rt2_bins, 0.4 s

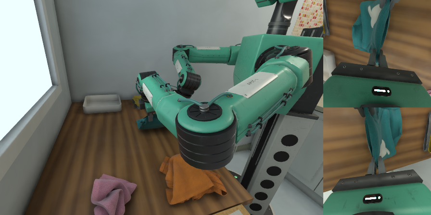R 428 126 874, 29 -15 -94, 54 -79 29, 7. L 527 194 876, 3 -32 -95, -54 79 -29, 8. Base. Camera 334 818 1227, 20 -89 -41, -96 -25 8

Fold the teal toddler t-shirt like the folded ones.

0 119 142 109 131 129 129 245 118 142 109 131 129 127 244 128 128 128
